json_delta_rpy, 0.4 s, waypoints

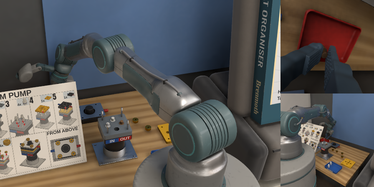R 726 342 56, -3 35 -94, -7 93 35, 10. Base. Camera -619 366 1086, 77 -24 -59, -26 -96 5

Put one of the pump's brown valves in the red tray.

{"arm": {"position": {"x": 0.0, "y": 0.4, "z": -2.8}, "rotation": {"roll": 0.0, "pitch": -0.2, "yaw": -0.1}, "grip": 0.08}, "base": {"forward": -0.1, "left": 0.1, "turn_left": 0.0}}
